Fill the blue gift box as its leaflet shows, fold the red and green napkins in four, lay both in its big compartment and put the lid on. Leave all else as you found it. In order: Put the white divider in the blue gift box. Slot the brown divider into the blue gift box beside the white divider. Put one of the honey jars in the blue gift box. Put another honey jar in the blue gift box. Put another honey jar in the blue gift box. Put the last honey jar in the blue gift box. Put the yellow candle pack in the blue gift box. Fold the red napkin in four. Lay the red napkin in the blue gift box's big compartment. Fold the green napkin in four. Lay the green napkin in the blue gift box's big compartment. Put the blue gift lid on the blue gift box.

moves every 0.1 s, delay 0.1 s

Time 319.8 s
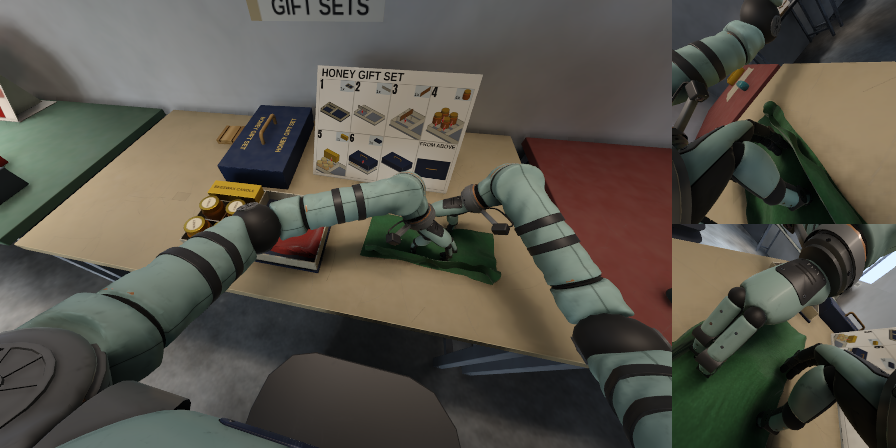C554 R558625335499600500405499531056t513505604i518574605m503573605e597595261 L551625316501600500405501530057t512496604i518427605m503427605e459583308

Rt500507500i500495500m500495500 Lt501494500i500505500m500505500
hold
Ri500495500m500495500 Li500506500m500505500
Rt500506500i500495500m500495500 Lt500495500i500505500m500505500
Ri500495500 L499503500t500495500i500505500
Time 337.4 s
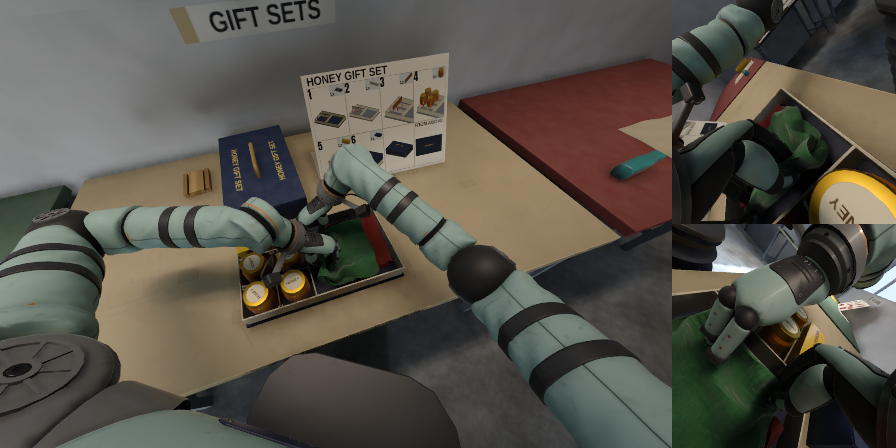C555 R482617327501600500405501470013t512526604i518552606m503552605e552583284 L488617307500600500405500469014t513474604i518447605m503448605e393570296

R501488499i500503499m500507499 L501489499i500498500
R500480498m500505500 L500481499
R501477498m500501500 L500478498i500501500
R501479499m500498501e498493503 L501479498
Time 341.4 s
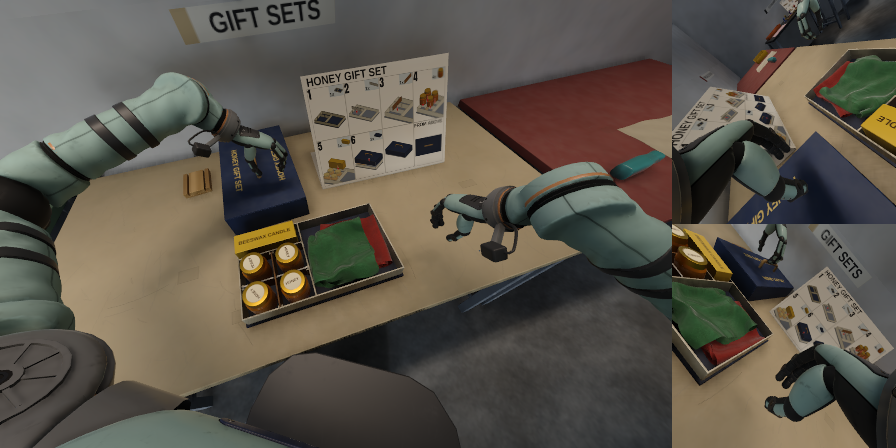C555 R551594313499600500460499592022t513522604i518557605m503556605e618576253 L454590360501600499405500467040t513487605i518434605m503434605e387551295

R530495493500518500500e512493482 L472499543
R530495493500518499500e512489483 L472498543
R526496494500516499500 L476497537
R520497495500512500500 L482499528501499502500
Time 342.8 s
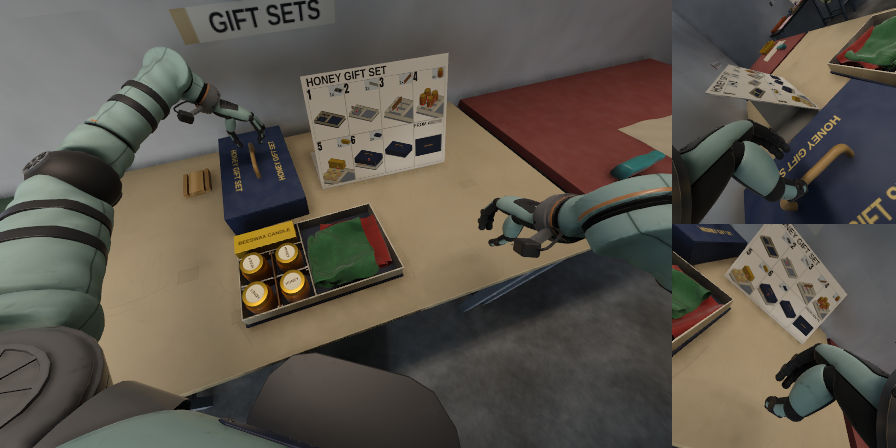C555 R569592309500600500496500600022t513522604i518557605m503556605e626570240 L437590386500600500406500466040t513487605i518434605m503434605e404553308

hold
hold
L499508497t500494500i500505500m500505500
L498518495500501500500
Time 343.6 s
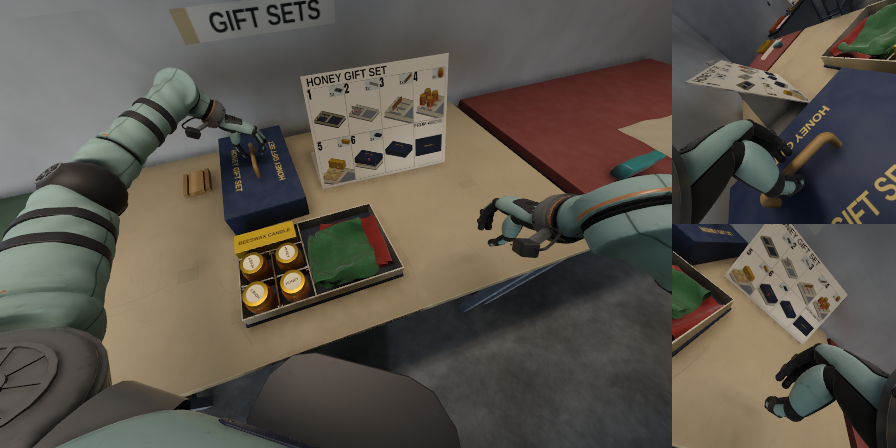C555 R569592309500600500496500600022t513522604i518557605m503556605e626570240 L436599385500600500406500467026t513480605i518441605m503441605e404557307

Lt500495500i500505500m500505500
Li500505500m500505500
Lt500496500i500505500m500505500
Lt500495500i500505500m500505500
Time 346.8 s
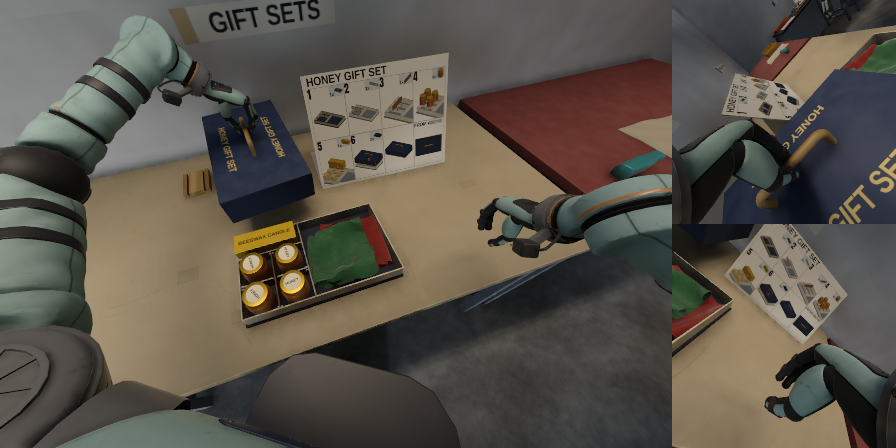C555 R569592309500600500496500600022t513522604i518557605m503556605e626570240 L441577378500600500407500463005t512471604i515453605m504453605e398548305

L536497462499487500500e482491484
L535499469498484499500e491490492
L532499477497482499500
L529499482498481499500
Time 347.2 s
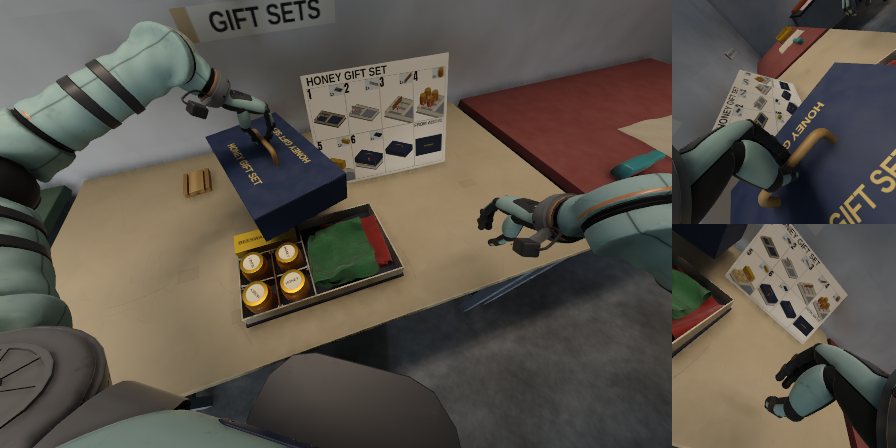C555 R569592309499600500496500600022t513522604i518557605m503556605e626570241 L458575362499600498420498441005t512471604i515453605m504453605e390543298

L527498485498481499500
L526498486498481499500
L525498488498481500500
L524497489498481500500
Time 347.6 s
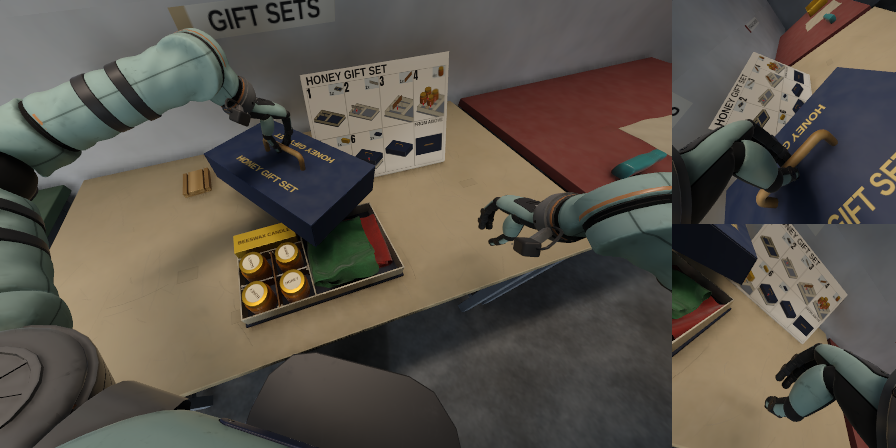C555 R569592309500600500496500600022t513522604i518557605m503556605e626570241 L469575357501600495440496420005t512471604i515453605m504453605e393540300

L524497490498481500500i501518491m500509495
L524498491498481500500
L523498491499481499500
L522497491499481499500i498514493
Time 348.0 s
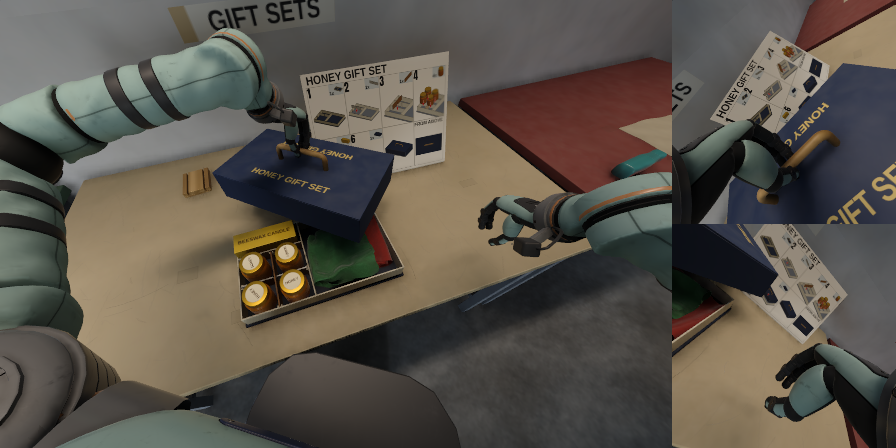C555 R569592309500600500496500600022t513522604i518557605m503556605e626570241 L478575353502600493462494408005t512471604i520454605m504452605e399538305

L519497492498483500500i497512495m499511495
L515498494498487500500
L510498496499492500500t506475489
L504497498500496500500i498513494m501511495
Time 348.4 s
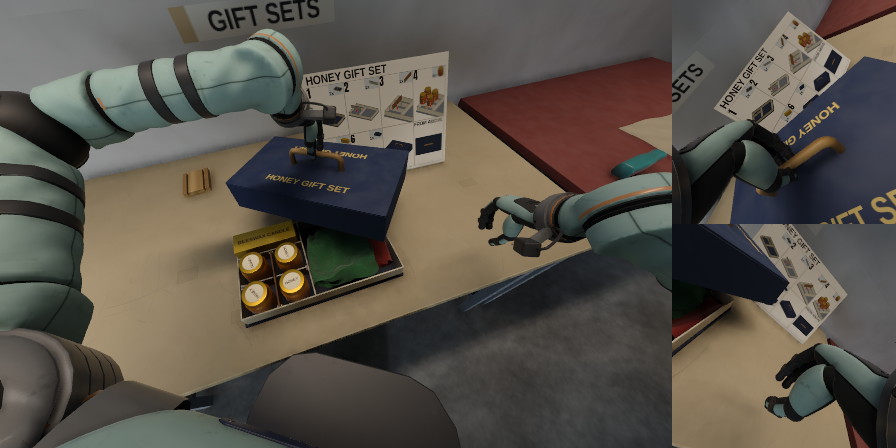C555 R568592309500600500496500600022t513522604i518557605m503556605e625570241 L486575351504600491485492402006t511470604i518453605m502452605e408534310

Li498515493m502509496
hold
Li499517492
Li502519491
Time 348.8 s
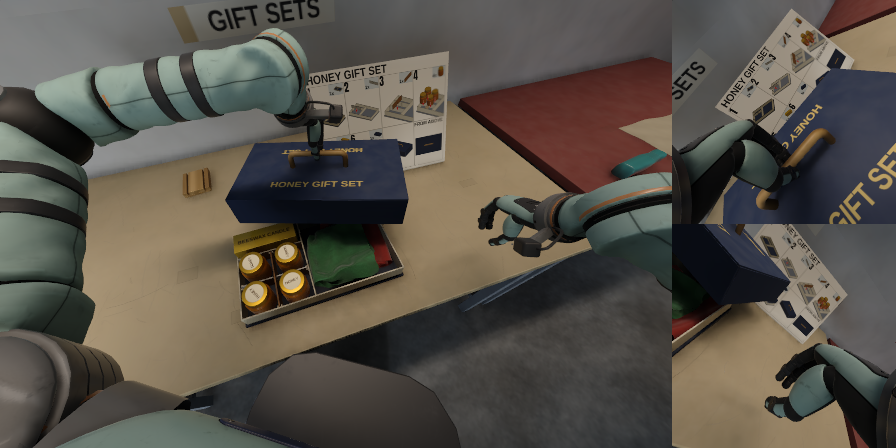C555 R569592309500600500496500600022t513522604i518557605m503556605e626570241 L487575351504600492486492401005t513470604i516452605m504453605e409534310

hold
L499499499i498516492
Li499516492m500509495
L499499499
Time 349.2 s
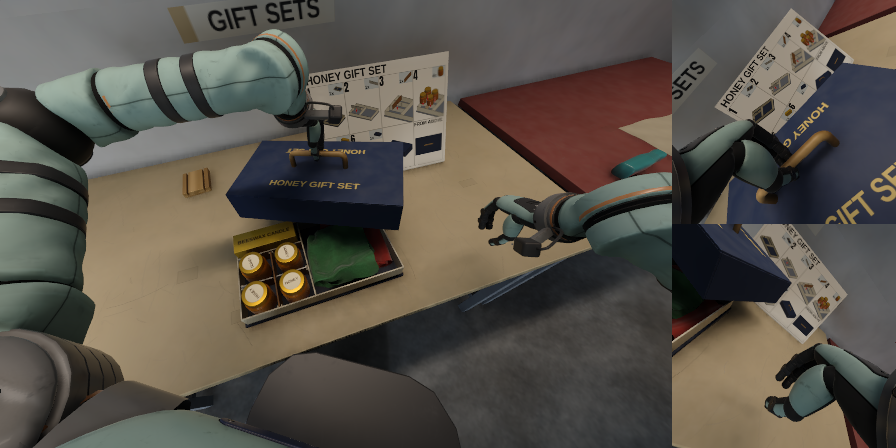C555 R569592309499600500496500600022t513522604i518557605m503556605e626570240 L486575351504600492486492401005t512470604i517453605m504452605e409534310

hold
Li494511495
Lt503474488i494507497
B496494507
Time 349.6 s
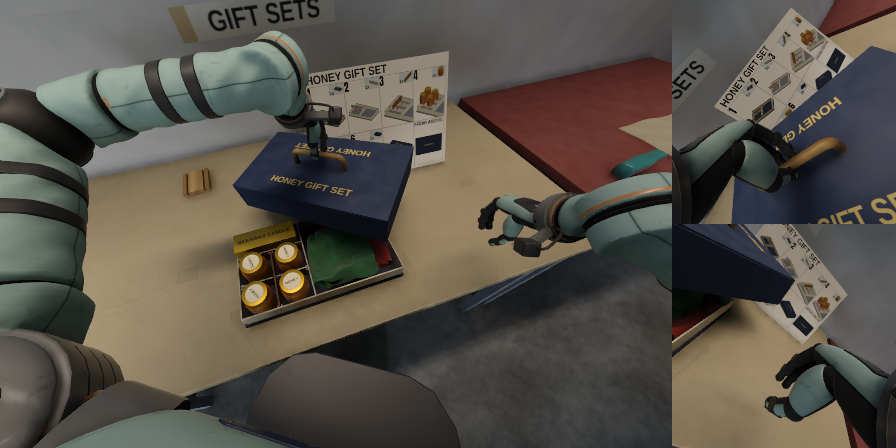C555 R569592309499600500496500600022t513522604i518557605m503556605e626570240 L486576351504600492486492401005t510471604i520455604m503451605e409535310

Lt506475489i498513494m501511495 B488483519
Lt505477489i498516492 B479472533
R504497494 B472462543
B468456549
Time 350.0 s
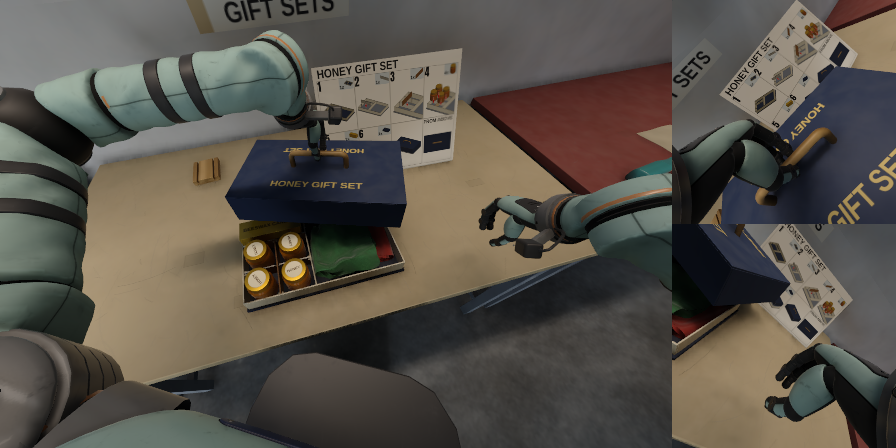C555 R569592308500600500496500600022t513522604i518557605m503556605e626569238 L487576350504600491486492401004t514469604i520453605m503452605e410534312

B468454552
B470457550
B474463543
B480472532
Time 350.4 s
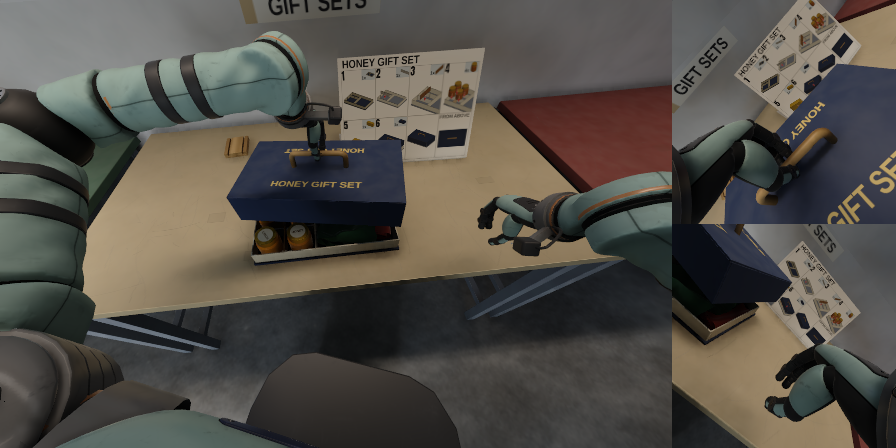C554 R568592309499600500495500600022t513522604i518557605m503556605e624570242 L486575351504600492486493401004t513469604i519453605m503453605e408535315

B488484518
hold
hold
hold
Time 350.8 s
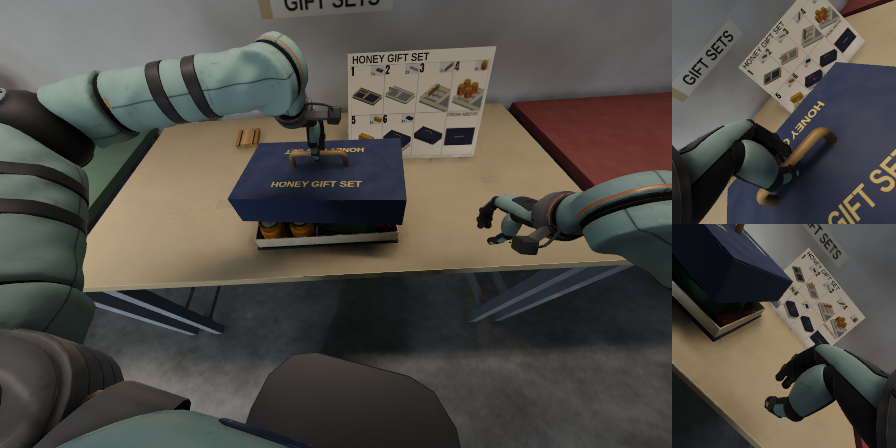C555 R568592310499600500496500600022t513522604i518557605m503556605e624570242 L486576352504600492486492401004t513469604i519453605m503452605e408535311

hold
hold
hold
hold
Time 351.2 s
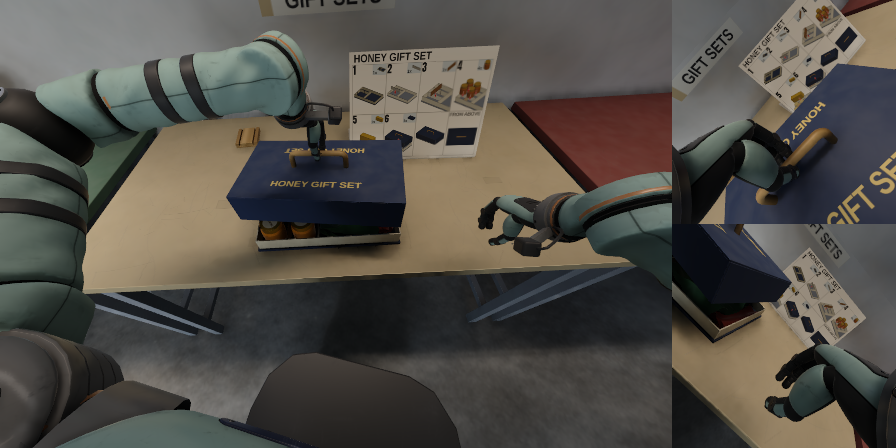C555 R569592309499600500496500600022t513522604i518557605m503556605e626570241 L486576351504600492486492401004t513469604i519453605m503452605e409535310

hold
hold
hold
L500497498500498501500
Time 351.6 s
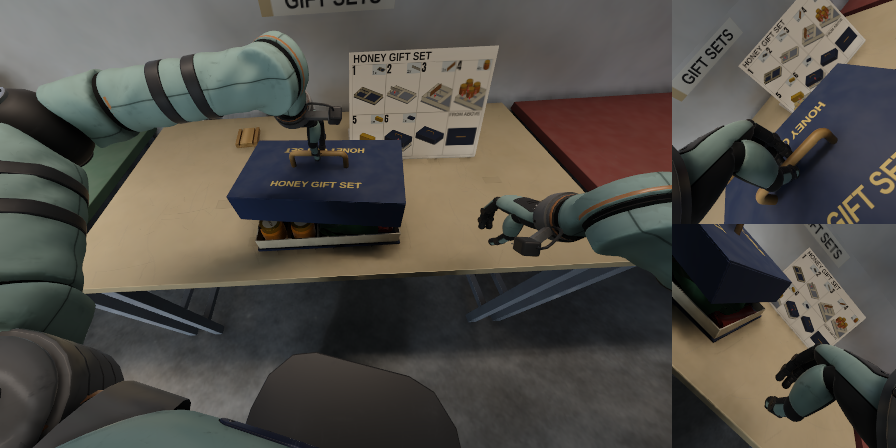C555 R569592309500600500496500600022t513522604i518557605m503556605e626570240 L486576351504600492486492401004t513469604i519453605m503452605e409535310

L500497498500495501500
L499498498499492502500
L499499498498491502500
L499498499499492502500
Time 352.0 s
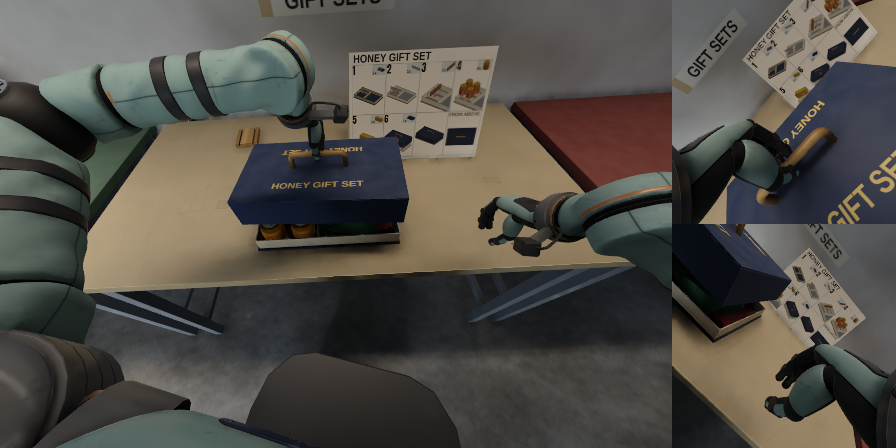C555 R569592309500600500496500600022t513522604i518557605m503556605e626570241 L486576350503600491495491401004t513469604i519453605m503452605e411533311

L499498499499494502500
hold
hold
hold
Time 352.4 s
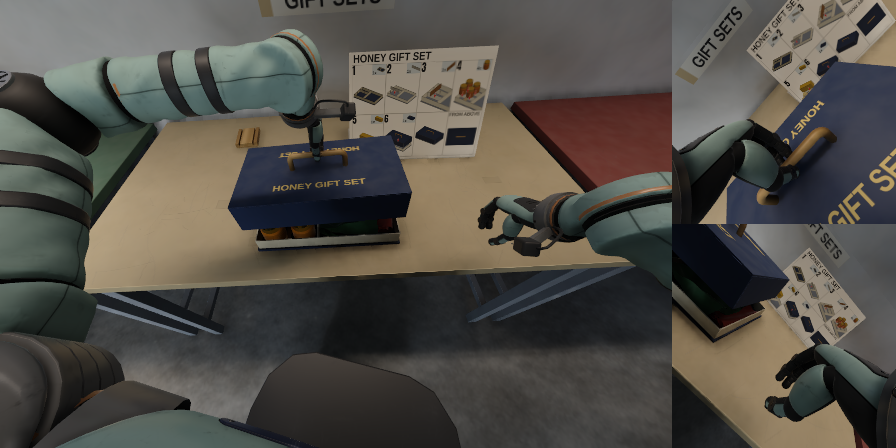C555 R568592309499600500496500600022t513522604i518557605m503556605e625570241 L486576350501599489502489401004t513469604i519453605m503452605e413531312

L500505498500501499500
L501513498
L500518500
L499520501
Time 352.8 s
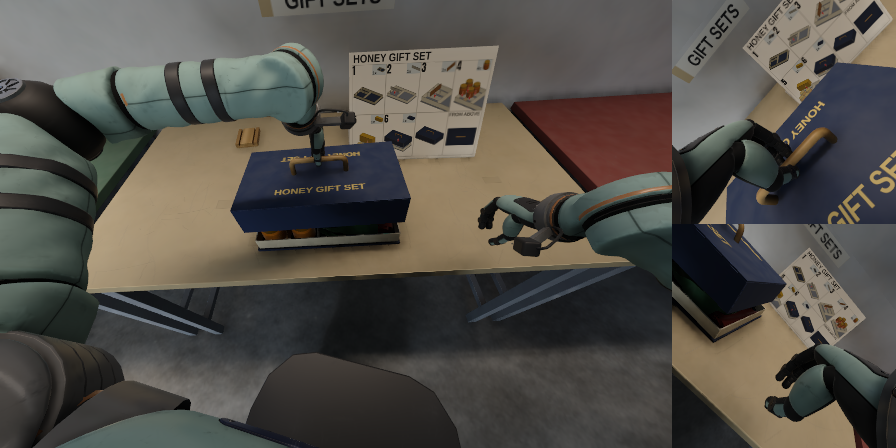C555 R569592309500600500496500600022t513522604i518557605m503556605e626570241 L487580350502599489501489401004t513469604i519453605m503452605e413533312

L498517500
L499513499
L500506498
hold
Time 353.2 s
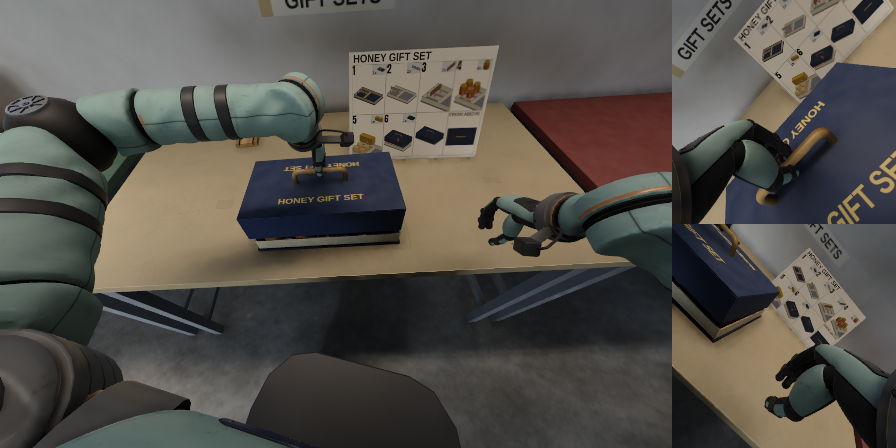C555 R569592309499600500496500600022t513522604i518557605m503556605e626570241 L486588351502599489501489401004t513469604i519453605m503452605e413538313

L500498499
Lt503477490i497517492
hold
L501498497
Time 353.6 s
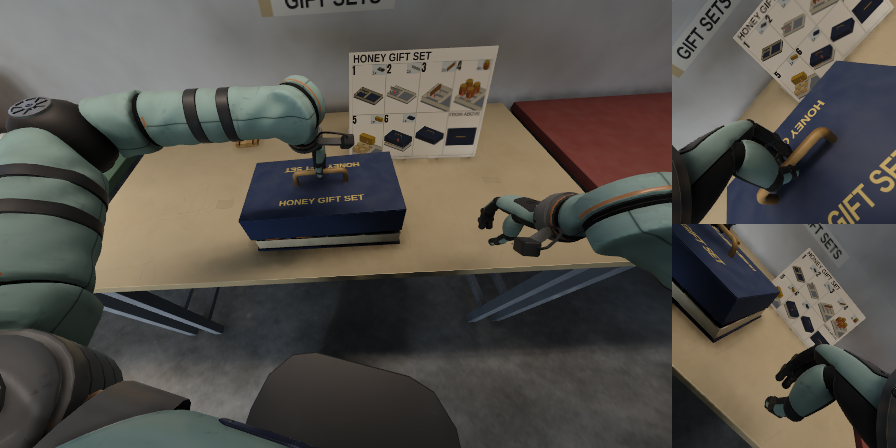C555 R569592309499600500496500600022t513522604i518557605m503556605e626570241 L486588351502599489501489401004t514470604i520453605m503452605e413539313

L504499494499500500500
L505501494500500500500
L503502495
L502504495502500501500
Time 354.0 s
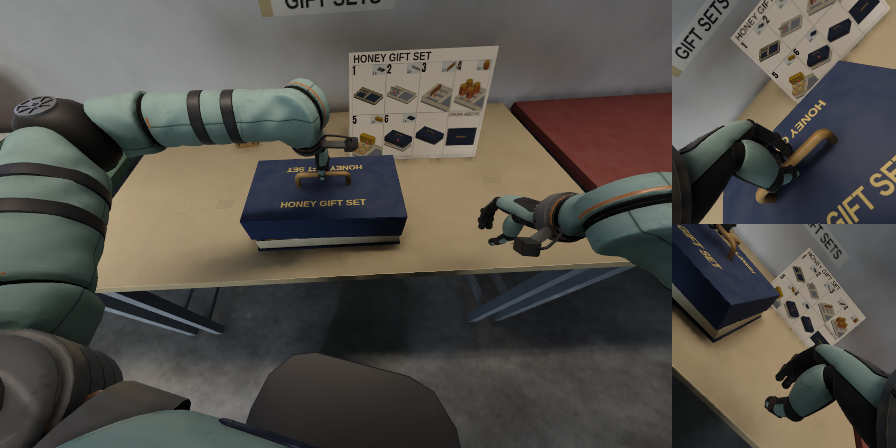C555 R569592309500600500496500600022t513522604i518557605m503556605e626570241 L488589349502599489501489401004t514470604i521454605m504453604e414539313

L501507496502500501500
L501509496503500501500t503477489i496516492m500509495
L500508497503500501500t503482492m500505498
L500509497502500501500t503482491
